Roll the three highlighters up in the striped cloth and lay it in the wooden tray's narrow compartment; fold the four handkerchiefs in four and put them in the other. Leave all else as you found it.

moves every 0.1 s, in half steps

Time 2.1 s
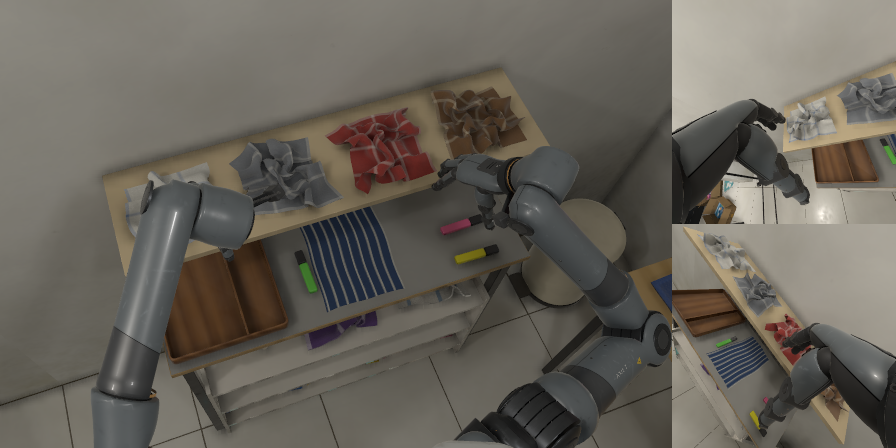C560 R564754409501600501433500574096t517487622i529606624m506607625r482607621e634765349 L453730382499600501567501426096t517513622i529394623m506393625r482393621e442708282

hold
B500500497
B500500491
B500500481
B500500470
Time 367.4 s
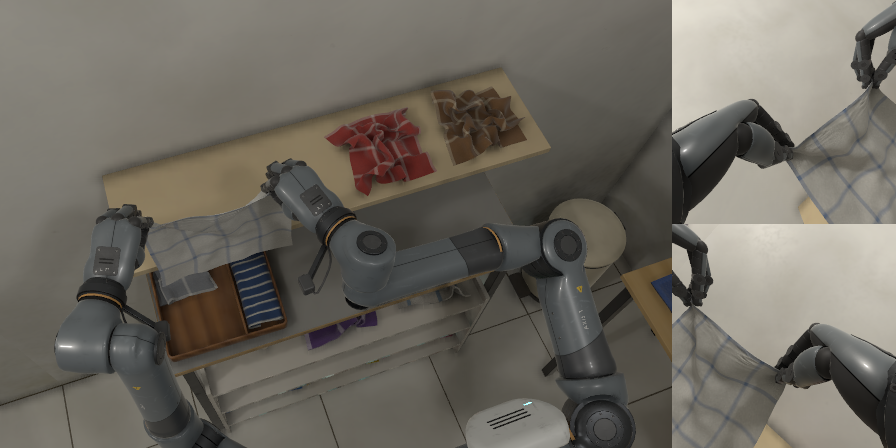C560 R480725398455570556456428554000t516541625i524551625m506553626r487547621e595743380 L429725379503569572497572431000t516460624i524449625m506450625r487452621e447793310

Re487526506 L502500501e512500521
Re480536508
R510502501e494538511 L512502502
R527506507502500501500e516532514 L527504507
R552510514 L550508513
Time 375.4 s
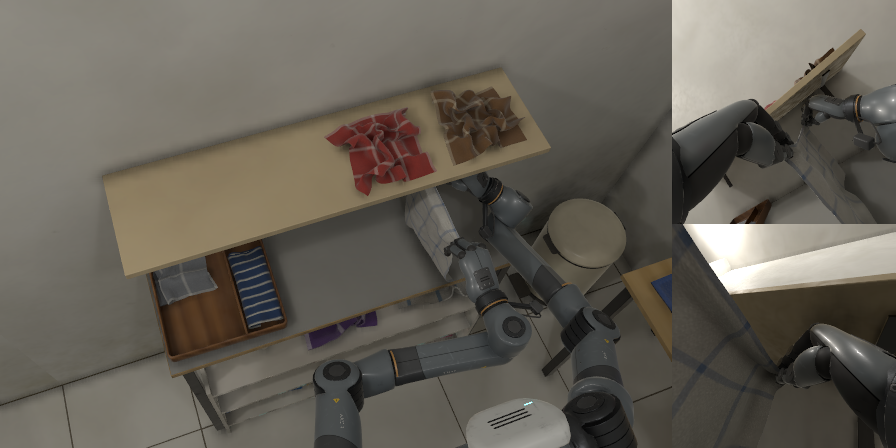C560 R562812467409518537484402507000t515541625i524550625m506552626r487547621e636817368 L574812414471565570525576440000t517458624i524447626m506450625r487452621e508812339

hold
hold
hold
hold
hold
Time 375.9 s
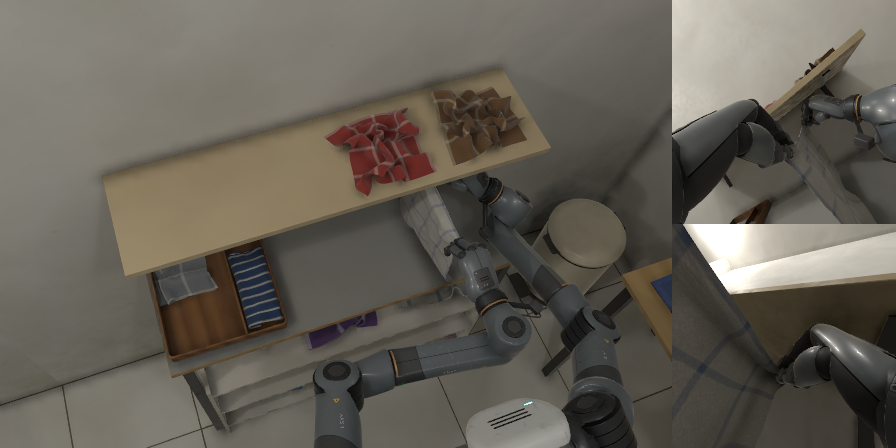C560 R562812467409518537484402507000t515541625i524550625m506552626r487547621e636817368 L574812414471565570525576440000t517458624i524447626m506450625r487452621e508812339

hold
hold
hold
R499500502
R491502497501500498500 L500500494500500500500
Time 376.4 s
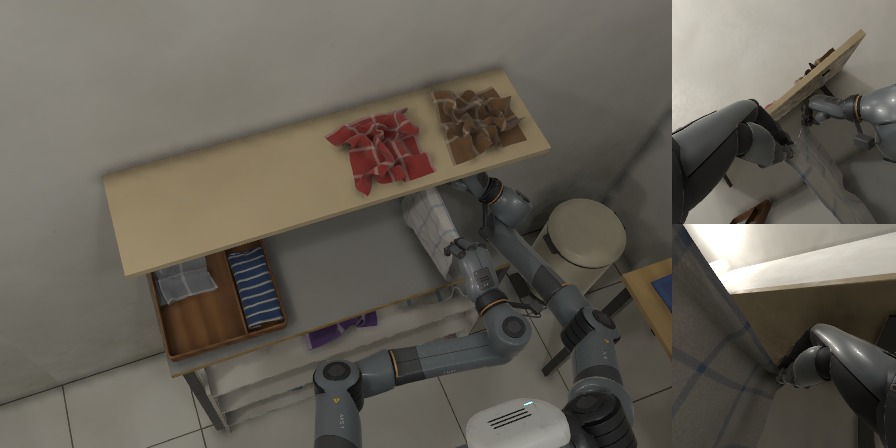C560 R562812467409518537484402507000t515541625i524549625m506552626r487547621e636817368 L574812414471565570525576440000t517458624i524447626m506450625r487452621e508812339

R479504493499500496500 L493504491
R467508486498500493500 L483508488498498499500
R455512482497498490500 L477512486496496499500
R452514481497498490500 L474516484496496499500
R452516481497498490500 L472518484498496499500e475508493
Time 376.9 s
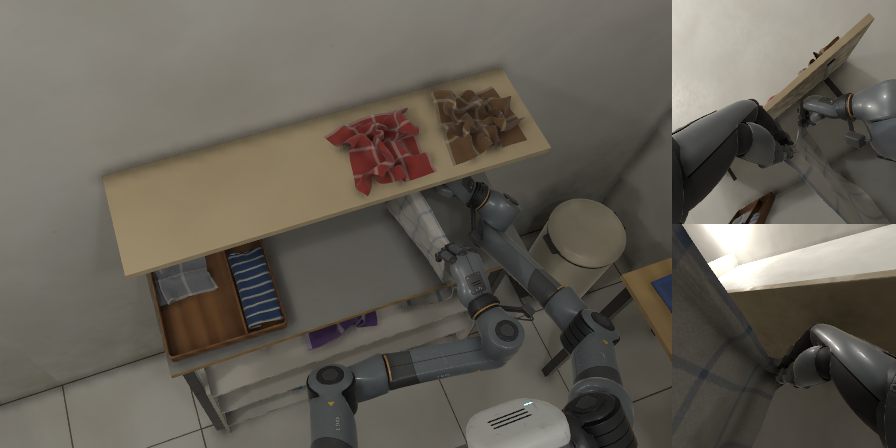C560 R553814463410525535477403509000t515541625i524550625m506552626r487547621e636818367 L568815411469566568527575440000t517458624i524447626m506450625r487452621e505814338

R453520483496500488500 L467520484498496499500
R452520485496500488500 L465522486496496499500
R455524484496500488500 L465526484496496499500
R457528485496500488500 L464528483496496499500
R458530485496502488500 L462530482496496499500
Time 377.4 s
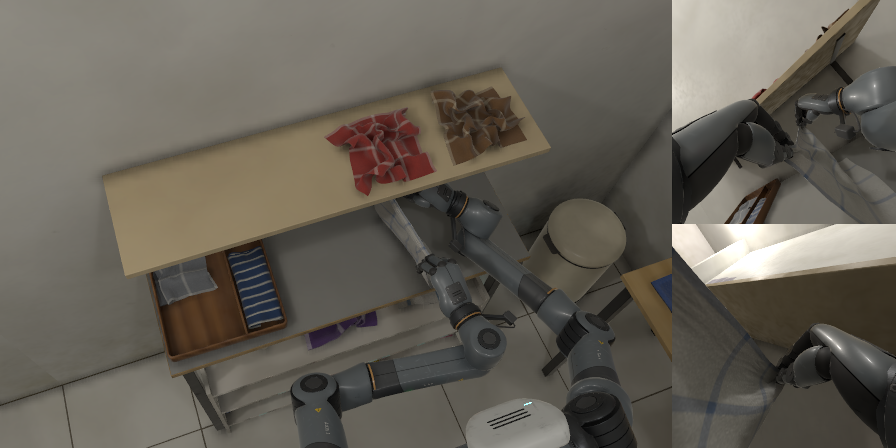C560 R540821458413536533466407512000t515541625i524550625m506553626r487547621e634819367 L559822408467568565531573439000t517458624i524447626m506450625r487452621e497818334

R458530487496502488500 L459532484496496499500
R460530488496500488500 L459532484496498499500
R460530488496500488500 L459534484496498499500e465510479
R460532486496500488500 L461534484496496499500e467508480
R460532486496500488500 L459532484497496497500e467510478
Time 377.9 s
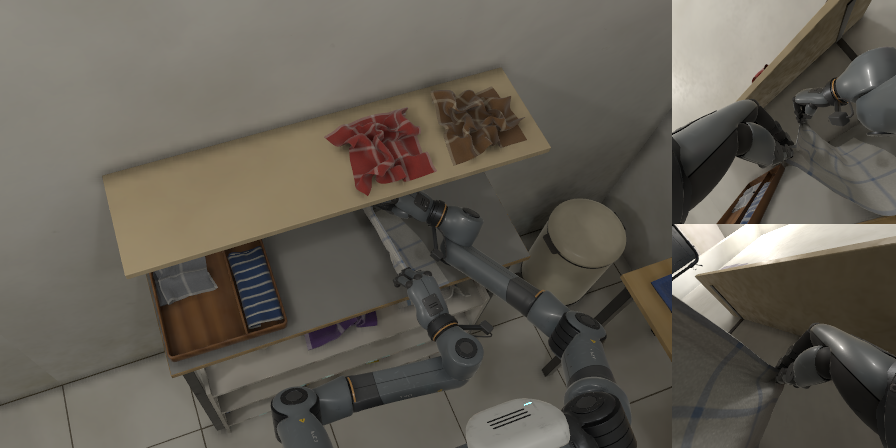C560 R529830455417547531456412516000t515542625i524550625m506553626r487547621e630820368 L547831404465570562534571438000t517458624i524447626m506450625r487452621e488821328

R460530486496502488500 L457532483496496499500e464510475
R458528485496502488500 L457530483496498499500e465508473
R457526485496500488500 L455528482496498499500e465506473
R454524486495500490500 L455528482496496499500e465506473
R454524486495500490500 L455526484497496497500e468504472
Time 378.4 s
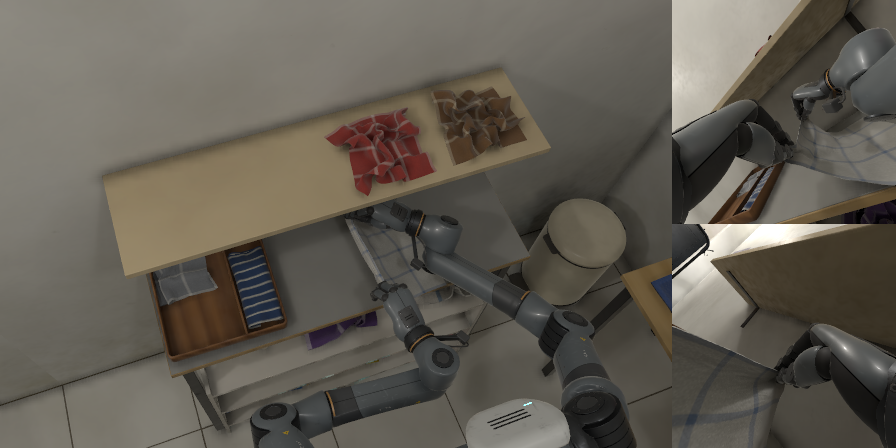C560 R517838451423557529447418520000t515542625i524550625m506553626r487547621e625821369 L535839399465573559537569437000t517458624i524447626m506450625r487452621e478823321

R453524483498500489500 L455524484497496497500e466502471
R453522483497500490500 L455524484498496499500
R453522483497500490500 L453524482498496499500
R453520483497500490500 L453522483496496499500
R451522483497500490500 L453522483496496499500
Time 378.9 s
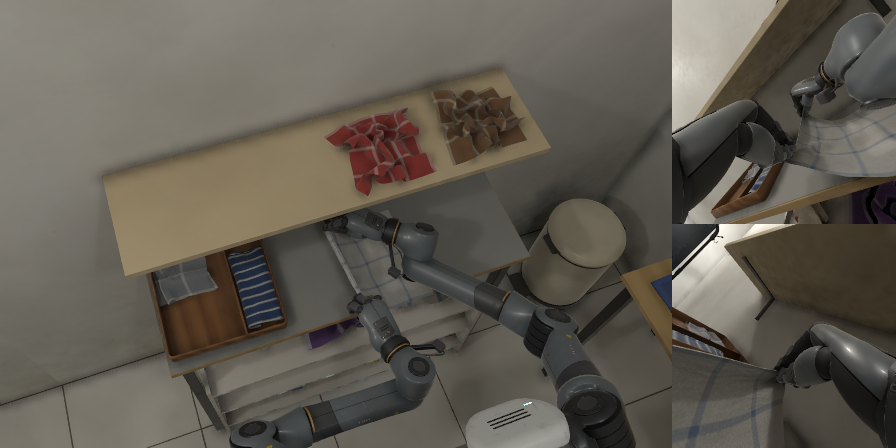C560 R505845446429565527439424523000t515542624i524550625m506553626r487547621e617820370 L522846395464575556540567437000t517458624i524447626m506450625r487452621e469824313

R453520483497500490500 L453520483497496497500e466490471
R453520483496500492500 L453520483
R462512487498500493500 L462516487498498499500
R472510490 L474510489498498499500
R487504495 L487504493
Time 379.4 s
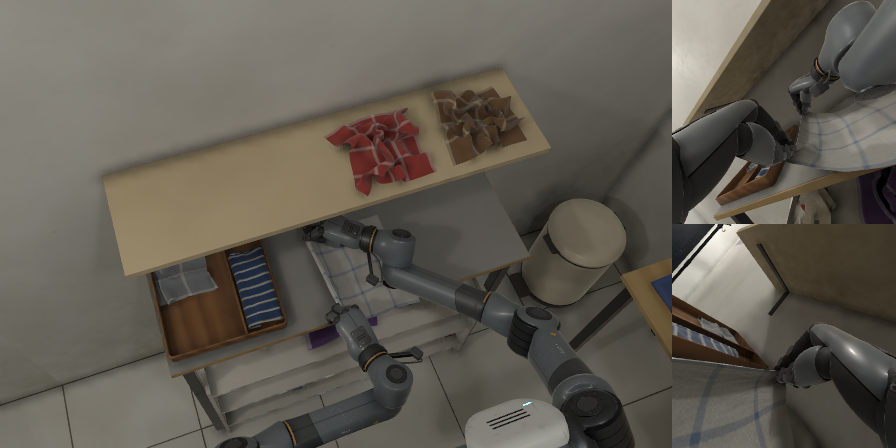C560 R493850442433570526434429524000t515542624i524550625m506553626r487547621e608820370 L511850391464576554543565437000t517458624i524447626m506450625r487452621e462822305

L496502499
hold
hold
hold
R509496505499500497500 L509496503
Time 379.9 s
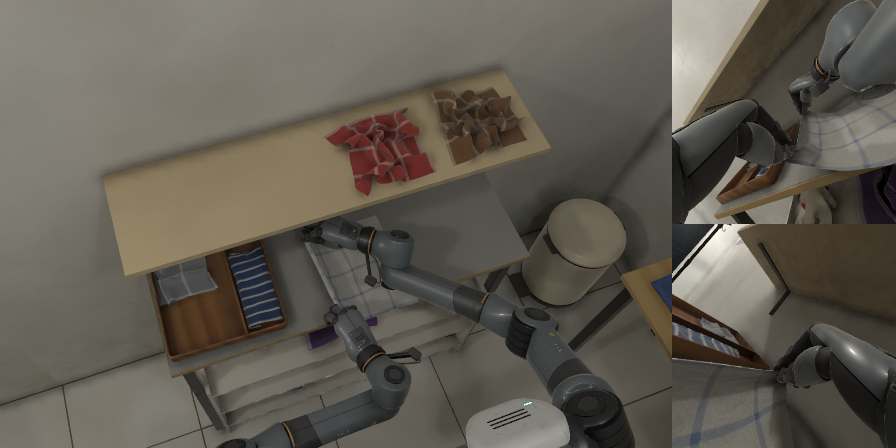C560 R493850442434570526434429524000t515542624i524550625m506553626r487547621e608820370 L511851391464576553543565437000t517458624i524447626m506450625r487452621e461822305

R520492509 L520492509498500499500
R531490515497500497500 L531490515
R540490518496498494500 L540488518496500499500e529506531
R543488522498498493500 L542488519e534506535
R543490522498498493500 L544490520497500497500e537508532
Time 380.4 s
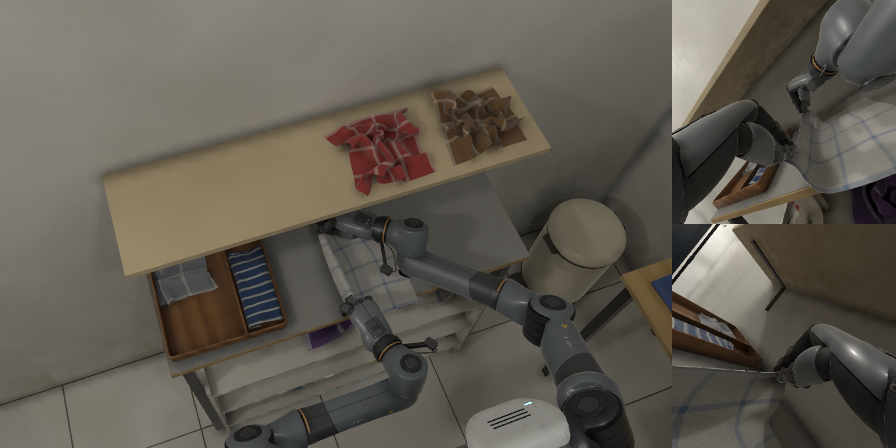C560 R503847447437574524430433525000t515542624i524551625m506553626r487547621e615814375 L521848396465578551543563435000t517458624i524447626m506450625r487452621e468823312

R542494519496498494500 L545494518497500497500e539508528
R542494519496496494500 L544496520497500497500e539506528
R543498522496496492500 L544498520497500497500e539506527
R543500523497496490500 L544500520495500496500e540506525
R543506522497496490500 L544504520495500496500e541504523
